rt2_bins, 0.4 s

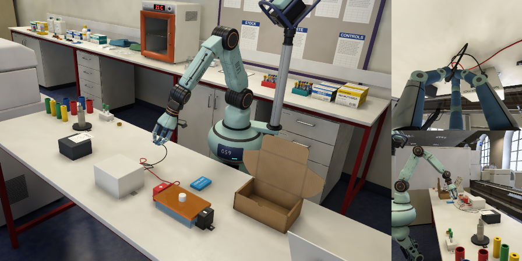R 436 -280 1022, 22 -32 -92, 96 21 15, 5, tips 0 -21 145, 4 1 146, -6 1 147. Base. Camera 1666 276 1697, -87 -27 -41, -32 95 5

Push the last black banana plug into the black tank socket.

0 128 128 128 128 128 128 220 128 128 128 128 128 128 128 128 128 155 177 128
